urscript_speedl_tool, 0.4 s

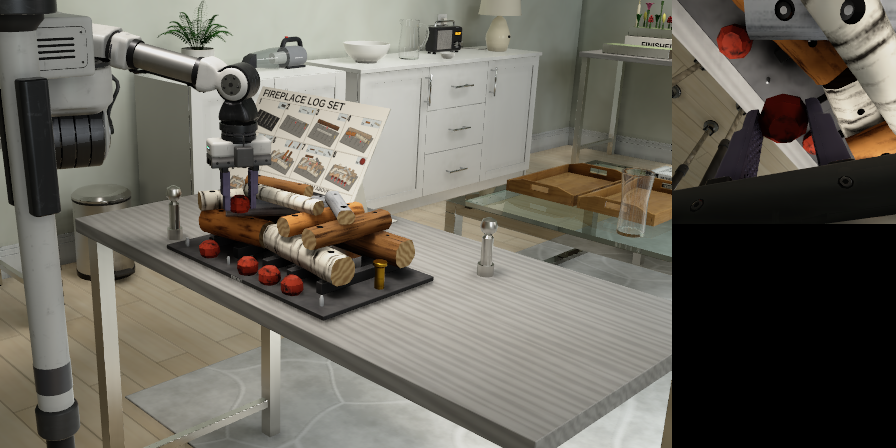R -171 432 1489, 0 100 0, 93 0 36, 38. Base. Camera 565, 1 30 95, 100 -2 0

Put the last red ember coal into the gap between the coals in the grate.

speedl(in_tool([0.000, 0.000, 0.023, 0.00, 0.00, 0.00]), a=5)
rq_move(191)
set_base([0.000, 0.000, 0.000])
